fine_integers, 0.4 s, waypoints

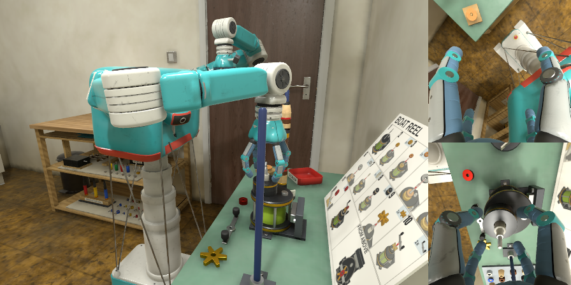R 486 -272 142, -1 -1 -100, 63 -78 0, 68, tips 0 -41 123, 41 0 123, 0 40 123, -40 0 123. L 275 84 307, 0 0 -100, 0 -100 0, 126, tips 0 73 123, 73 0 123, 0 -73 123, -73 0 123. Base. Camera 560 -841 372, -33 91 -27, 94 33 -2
48554,-27160,14244,29534,10485,-175,6758,0,-4050,12322,4090,0,12328,0,4047,12335,-4027,0,12283,27475,8393,30700,31413,-7,-24,12610,0,7273,12311,7280,0,12308,0,-7280,12308,-7281,0,12308,0,0,0

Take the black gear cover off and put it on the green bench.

48500,-27206,11786,29532,10501,-144,5702,0,-3550,12322,3590,0,12328,0,3547,12335,-3527,0,12283,27476,8391,30697,31414,-5,-13,12610,0,7274,12311,7281,0,12307,0,-7281,12308,-7280,0,12308,0,0,0
